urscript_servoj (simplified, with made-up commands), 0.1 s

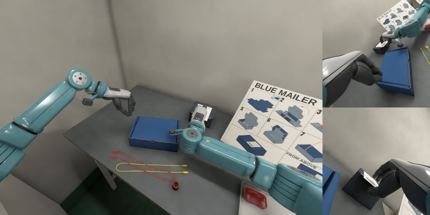R joints 58 23 -70 91 -32 -90 90, 653 -192 882, 63 -35 -69, 60 -33 72, 31, tips 15 24 124, 21 70 125, 4 69 125. L joints 72 33 -46 77 89 -72 -26, 602 136 947, -6 -23 -97, -52 84 -17, 0, tips 14 -39 124, 21 -48 125, 4 -49 125. Torso joints 246. Base. Head 0 38. Camera 179 0 1312, 78 0 -62, 0 -100 0
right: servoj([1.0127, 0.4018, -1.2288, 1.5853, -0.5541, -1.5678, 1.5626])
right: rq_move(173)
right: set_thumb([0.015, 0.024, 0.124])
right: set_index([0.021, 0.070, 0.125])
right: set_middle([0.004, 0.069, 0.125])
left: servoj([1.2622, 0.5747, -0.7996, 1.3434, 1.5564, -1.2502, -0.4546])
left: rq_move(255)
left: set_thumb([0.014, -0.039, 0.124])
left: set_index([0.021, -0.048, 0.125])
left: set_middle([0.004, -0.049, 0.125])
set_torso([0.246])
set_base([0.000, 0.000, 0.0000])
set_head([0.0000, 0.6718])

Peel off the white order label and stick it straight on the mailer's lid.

right: rq_move(193)
right: set_thumb([0.015, 0.028, 0.124])
right: set_index([0.021, 0.065, 0.125])
right: set_middle([0.004, 0.064, 0.125])
left: set_thumb([0.014, -0.042, 0.123])
left: set_index([0.021, -0.050, 0.125])
